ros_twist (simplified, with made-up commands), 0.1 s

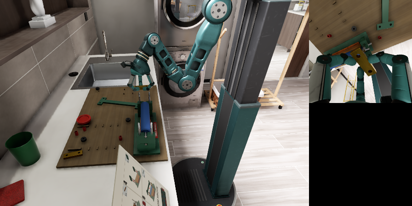R 404 -2 205, 2 4 -100, -85 -53 -4, 26, tips 0 -20 133, 24 14 136, -15 9 136. Base. Camera 409 816 672, -7 -83 -56, -100 10 -2

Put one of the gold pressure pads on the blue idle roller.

twist: {linear: {x: -0.017, y: -0.004, z: -0.073}, angular: {x: 0.00, y: 0.00, z: 0.00}}
gripper: {position: 0.011}
thumb: {thumb_x: 0.000, thumb_y: 0.000, thumb_z: 0.000}
index: {index_x: 0.000, index_y: 0.000, index_z: 0.000}
middle: {middle_x: 0.000, middle_y: 0.000, middle_z: 0.000}
cmd_vel: {linear: {x: 0.000, y: 0.000}, angular: {z: 0.00}}
